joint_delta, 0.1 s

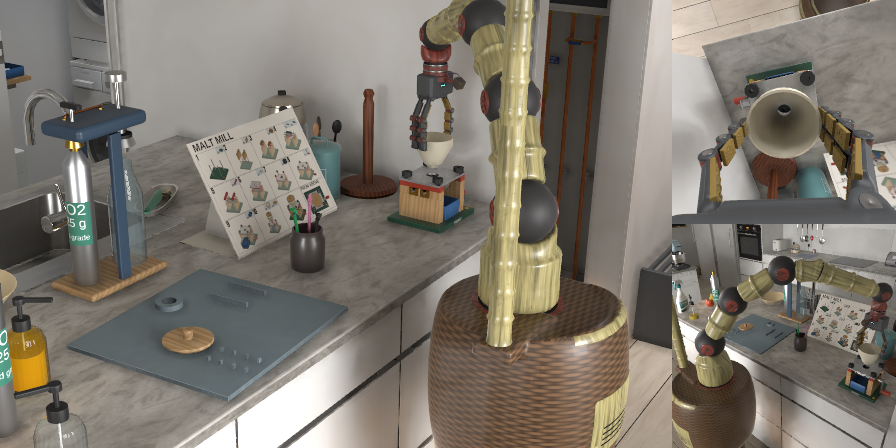R joints 44 32 17 60 0 71 -36, 547 -505 214, -1 0 -100, 14 99 0, 100. Torso joints 254. Base. Camera -794 1714 990, 56 -75 -36, -80 -60 0

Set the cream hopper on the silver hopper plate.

R501502506504499486499495 B500500500
